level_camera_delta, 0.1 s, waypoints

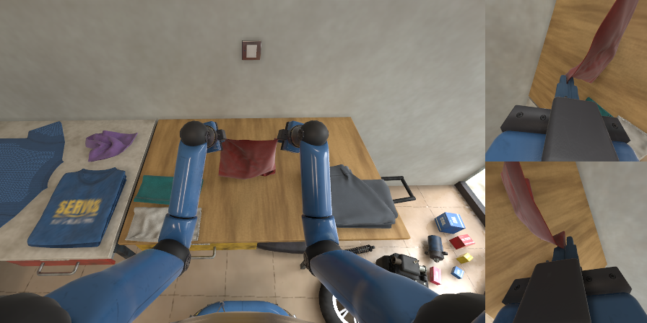R 144 576 561, -20 74 64, 21 -61 76, 5. L -83 576 559, 20 74 65, 22 61 -76, 2. Base. Head 0 52. Camera 1650, 0 78 62, 100 0 0

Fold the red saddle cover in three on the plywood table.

R500545460500499500495 L500545460500500500498 B501500500 E499500
